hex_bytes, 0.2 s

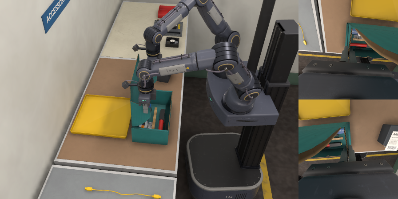R 15 980 1283, 0 100 0, 13 0 99, 2. L -18 981 1016, 0 100 0, 12 0 99, 2. Base. Camera 1199, 0 67 74, 100 0 0

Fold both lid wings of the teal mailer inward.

7B07C883F7FE8BB8E8F657AB8328337FA8BB727F68800800800
